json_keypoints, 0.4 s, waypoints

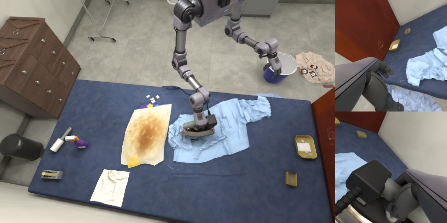R 497 -377 185, -1 1 -100, 96 -26 -1, 4, tips 16 31 122, 21 55 124, 5 46 120, -11 49 121, -31 61 109. L 447 272 230, 0 0 -100, -100 -6 0, 75, tips 15 -2 124, 25 -92 125, 5 -92 125, -15 -91 122, -37 -91 108. Base. Camera 827 -742 1418, -40 16 -90, 51 85 -8
{"right": {"points": [498.1, -378.0, 305.3, 485.3, -373.7, 185.4, 508.7, -380.1, 185.2], "thumb": [16.0, 31.0, 121.8], "index": [21.1, 54.9, 124.2], "middle": [5.0, 45.8, 120.5], "ring": [-11.0, 49.4, 120.9], "little": [-30.9, 60.8, 109.5]}, "left": {"points": [447.4, 272.2, 350.1, 399.5, 269.1, 230.3, 494.5, 275.2, 230.0], "thumb": [15.3, -1.7, 124.3], "index": [24.6, -91.9, 125.5], "middle": [5.0, -92.0, 125.4], "ring": [-14.8, -91.4, 121.6], "little": [-37.3, -91.0, 108.4]}, "base": [0.0, 0.0, 0.000]}

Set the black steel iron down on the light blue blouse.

{"right": {"points": [534.5, -347.5, 312.6, 526.2, -341.4, 192.6, 541.4, -354.4, 192.5], "thumb": [19.1, 61.0, 109.2], "index": [19.2, 34.6, 115.9], "middle": [5.0, 45.2, 120.2], "ring": [-11.0, 45.2, 119.1], "little": [-30.4, 57.3, 108.8]}, "left": {"points": [449.8, 270.7, 350.8, 402.0, 267.3, 230.9, 497.3, 273.4, 230.7], "thumb": [15.4, -1.5, 124.3], "index": [25.1, -91.7, 125.5], "middle": [5.0, -92.8, 125.6], "ring": [-15.1, -91.5, 121.6], "little": [-37.7, -91.4, 108.2]}}
